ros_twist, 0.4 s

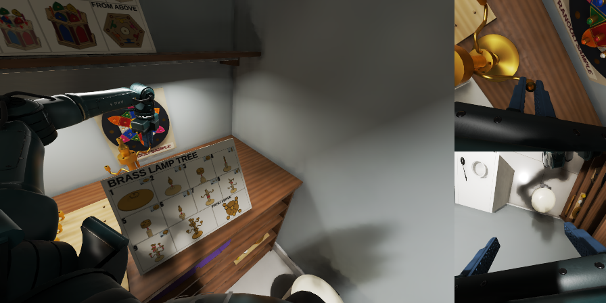R 349 -400 417, -1 0 -100, 0 100 0, 110. L 469 579 213, -5 21 -98, 96 29 1, 15. Base. Head 25 35. Camera 109 38 556, 74 35 -57, 42 -91 0

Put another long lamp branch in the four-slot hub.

right_twist: {linear: {x: 0.000, y: 0.000, z: 0.000}, angular: {x: 0.00, y: 0.00, z: 0.00}}
right_gripper: {position: 0.110}
left_twist: {linear: {x: -0.004, y: 0.006, z: -0.038}, angular: {x: 0.00, y: 0.00, z: 0.00}}
left_gripper: {position: 0.000}
cmd_vel: {linear: {x: 0.000, y: 0.000}, angular: {z: 0.000}}
head: {pan: 0.00, tilt: 0.00}
